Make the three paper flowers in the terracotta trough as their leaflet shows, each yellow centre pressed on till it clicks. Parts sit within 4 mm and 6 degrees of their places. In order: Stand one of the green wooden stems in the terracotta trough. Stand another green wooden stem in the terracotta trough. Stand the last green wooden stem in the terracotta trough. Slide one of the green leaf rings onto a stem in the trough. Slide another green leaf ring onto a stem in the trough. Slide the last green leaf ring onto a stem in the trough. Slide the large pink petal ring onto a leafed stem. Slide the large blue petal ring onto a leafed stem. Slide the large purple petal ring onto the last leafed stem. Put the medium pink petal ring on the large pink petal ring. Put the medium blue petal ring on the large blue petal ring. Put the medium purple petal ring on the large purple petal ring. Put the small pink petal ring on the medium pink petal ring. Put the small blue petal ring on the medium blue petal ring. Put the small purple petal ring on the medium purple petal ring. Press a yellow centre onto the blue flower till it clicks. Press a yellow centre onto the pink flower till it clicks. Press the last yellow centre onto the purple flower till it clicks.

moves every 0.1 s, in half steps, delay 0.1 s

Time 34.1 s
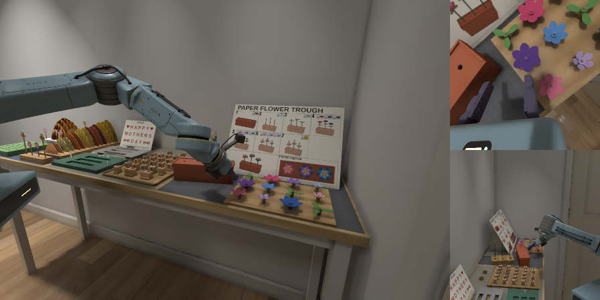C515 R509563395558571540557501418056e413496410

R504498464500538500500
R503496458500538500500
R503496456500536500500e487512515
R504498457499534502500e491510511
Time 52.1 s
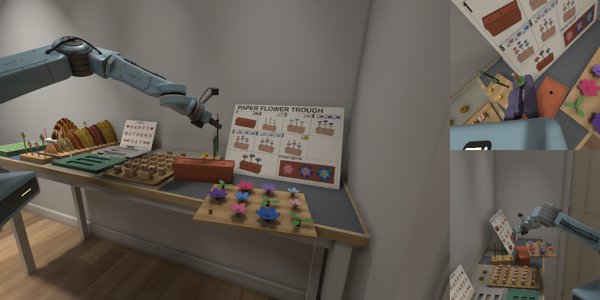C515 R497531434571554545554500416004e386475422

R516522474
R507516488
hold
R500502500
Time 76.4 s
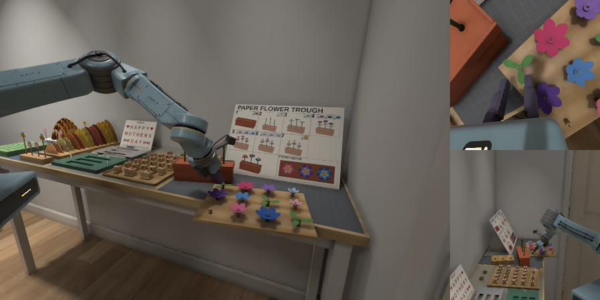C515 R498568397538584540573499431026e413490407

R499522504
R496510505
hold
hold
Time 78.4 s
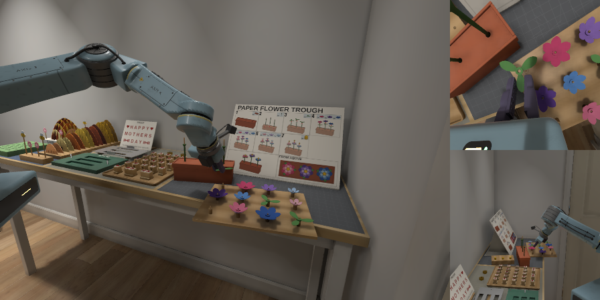C515 R497554399528583547586500449014e414479402

R503428513500464500500
R504436517500464500500
R508448525500464500500
R513462531500464500500
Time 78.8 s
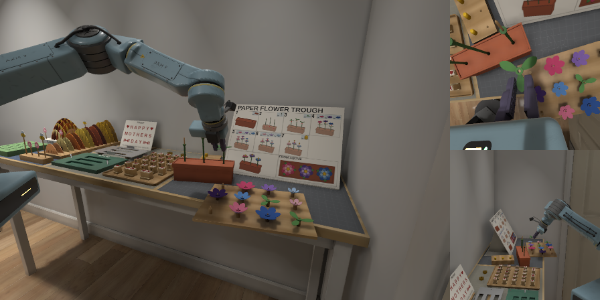C515 R498539403514584553597500474014e416474394

R515478538500466500500
R517490540500468500500
R516500537500474500500
R513506529500480500500
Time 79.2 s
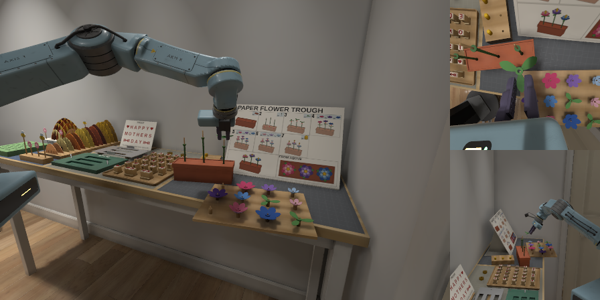C515 R501535411500584554600500500014e423479389

R508506519501488498500
R505502509
R502500504500498500500
hold
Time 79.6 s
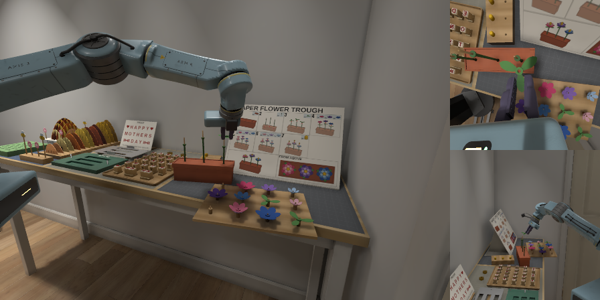C515 R503536414496584554600500507014e425482387

hold
hold
hold
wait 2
R493506518500496500500
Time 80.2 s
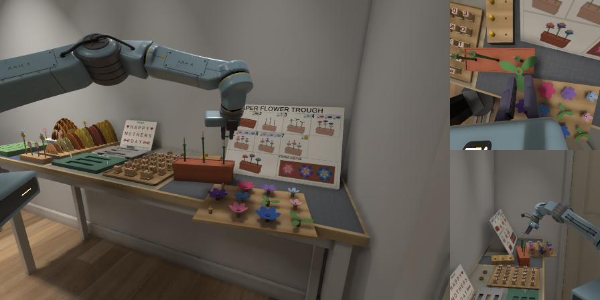C515 R503536414496584554600500508014e425482387

R488510534500494500500
R489510532500494500500
R493506518
R498508506
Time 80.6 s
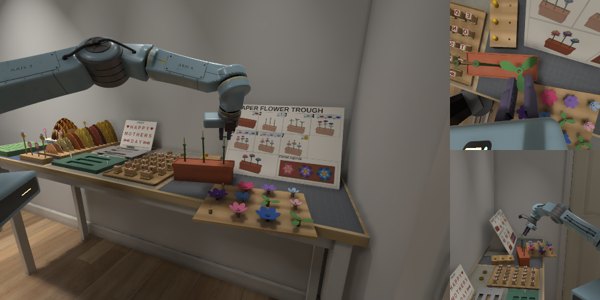C515 R501538420494584554599500512014e424483389

R500512503
R500514500
R500516500
R500518500
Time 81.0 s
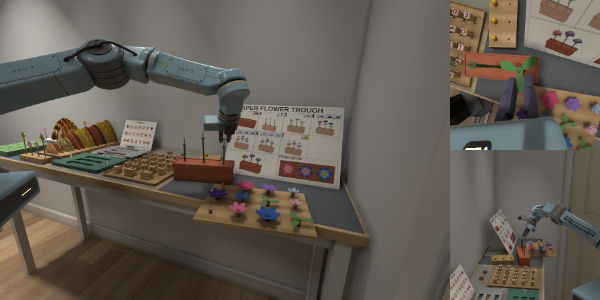C515 R501541420494584554599500511014e424485390

R500520500
R500518500
R500516500
R500510500
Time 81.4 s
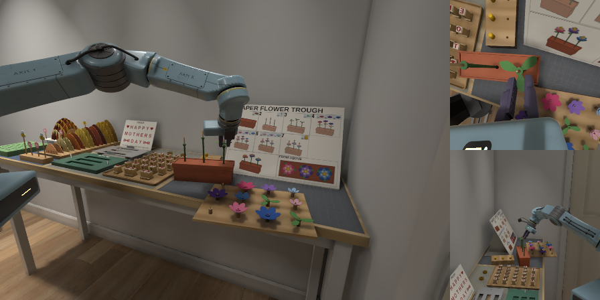C515 R501545420494584554599500511014e425487391

R500504500
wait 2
R500500500500500500510
R500500500500500500509
hold
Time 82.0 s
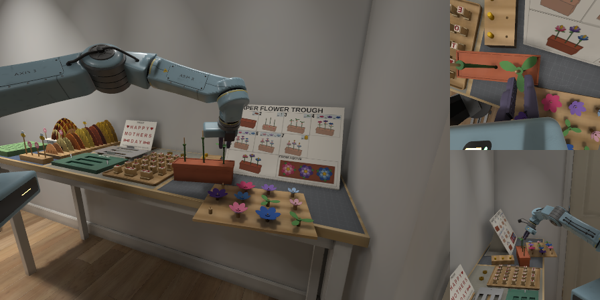C515 R501545420494584554599500511016e425487391

hold
R501494498500502500500
R504480501500506500500
R507470498500512500500e492488504
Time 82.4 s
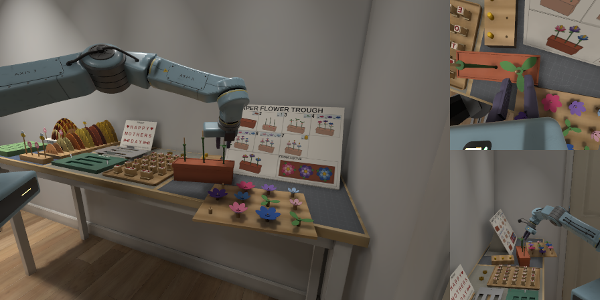C515 R501544420494584554599500510023e424486391

R509464489500520500500
R517480470500526500500
R530510445502530501500
R541536425502532501500
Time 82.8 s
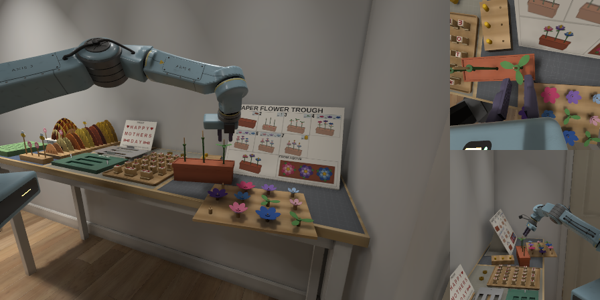C515 R504539416503584554600500494023e423483390

R543546419500534500500
R540546419500534500500
R540548419500534500500
R542546418500536500500
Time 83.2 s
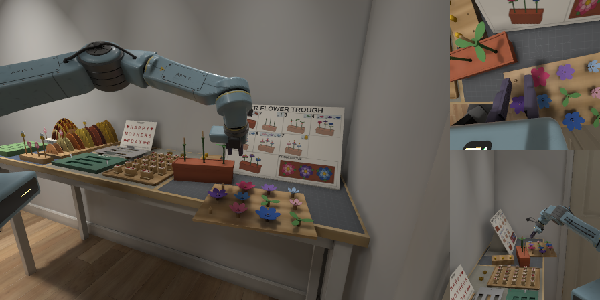C515 R513549398516584552595501469023e428488385

R540546419500536500500
R540546419500534500500e523538475
R539546421500532500500
R535540433498528499500
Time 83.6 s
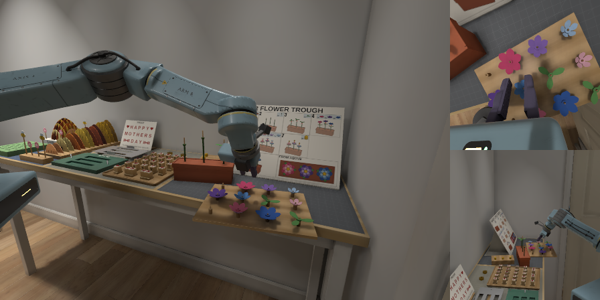C515 R522559380529584546584501445023e433496379

R526530446500522497500
R517518467500514500500
R510510482500508500500
R504504493
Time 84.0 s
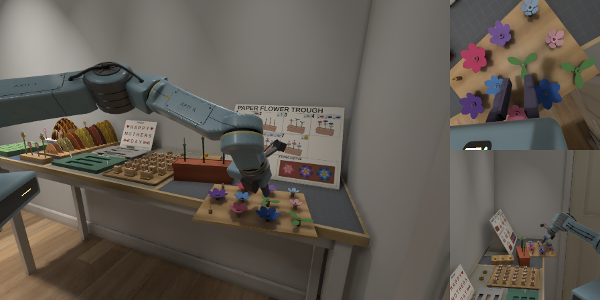C515 R527564370536584541575501434023e435500375

hold
hold
hold
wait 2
R506514508500502500504
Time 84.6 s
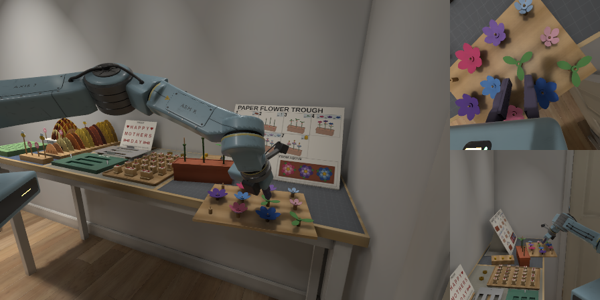C515 R527565370536584541575500434023e435500375

R513528516
R511536515
R506532508
R501520506
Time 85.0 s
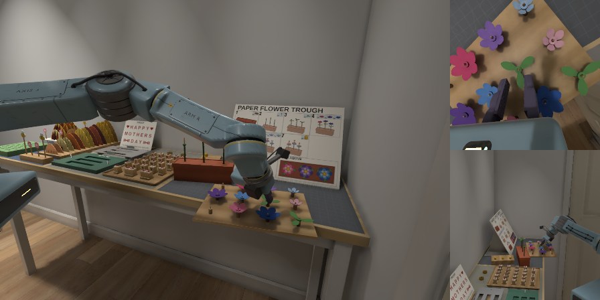C515 R529570372537584541574500433027e436505375

R495510506
hold
hold
hold
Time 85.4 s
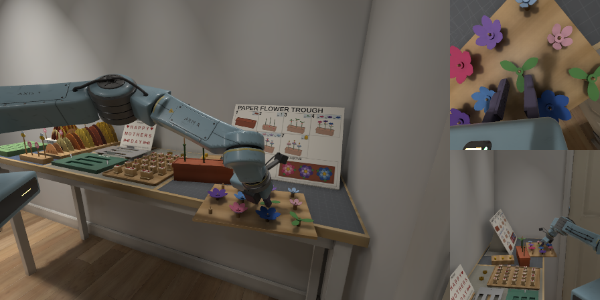C515 R529572373537584541574500433027e436506376

R500500500500500500486
hold
hold
hold
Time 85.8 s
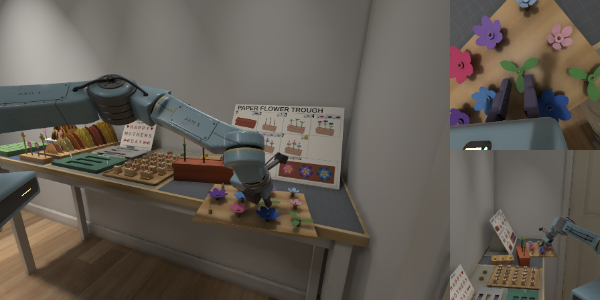C515 R529572373537584541574500433014e436506376

R500500500500500500497
hold
hold
R500500500500500500496
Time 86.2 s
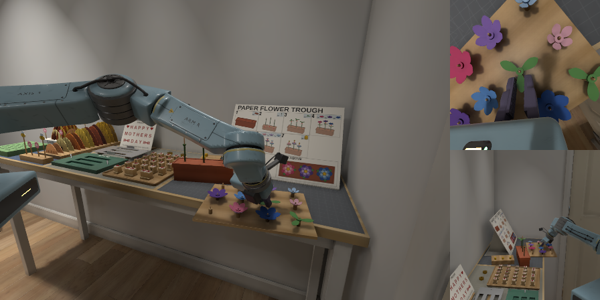C515 R529572373537584541574500433014e436506375

R500500500500500500508
hold
hold
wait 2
R500488500
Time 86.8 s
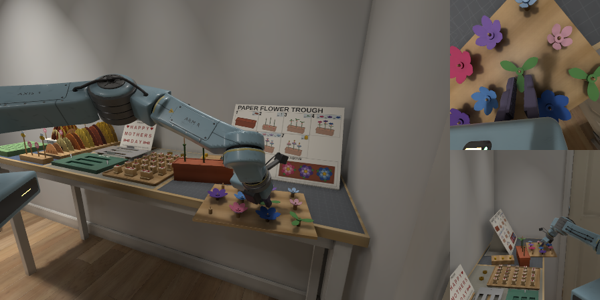C515 R529572373537584541574500433014e436506376

R497476503
R483464512
R465456523500498500500
R443450538499496502500
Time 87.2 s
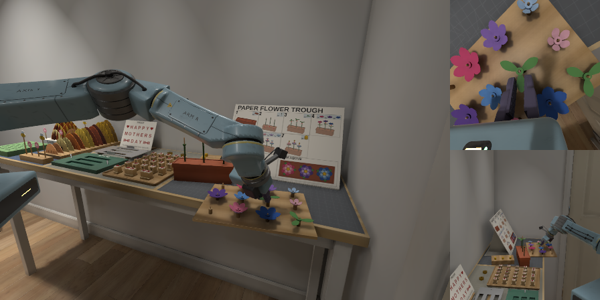C515 R526567375537583541574500433014e433498380

R425448550499496502500e445434576
R417448556499496502500
R416450555500496500500
R416450552500496500500
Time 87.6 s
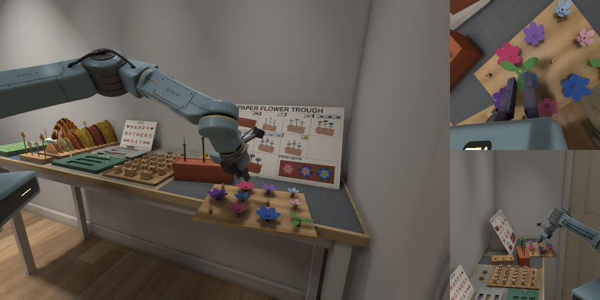C515 R510555386536584542576500435014e420484396

R417448554499496502500
R417448556499496502500
R416448555500496500500e418446546
R416450555500496500500
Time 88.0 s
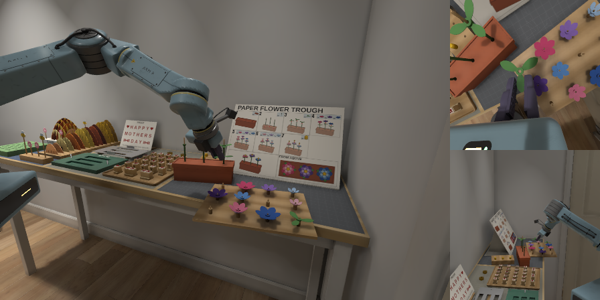C515 R492544397534583543578500437014e403470407

R415452557499496502500
R413462558499496502500
R412476557500496500500e411468533
R421492552500496500500
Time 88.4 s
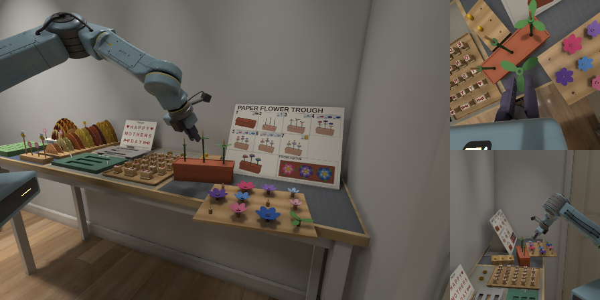C515 R473535410533584544580500440014e384461414

R433504543500496500500
R459508528
R477508515
R492504506
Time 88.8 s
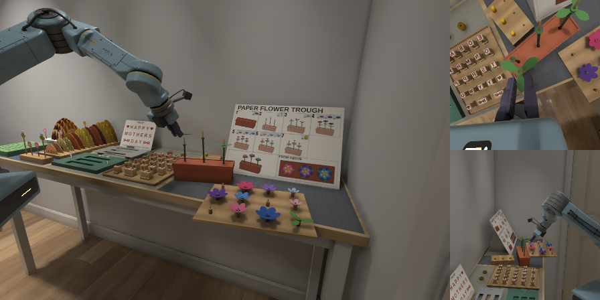C515 R461535418532583545581500441014e374459418

R499502502
hold
hold
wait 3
R506506521500492500500
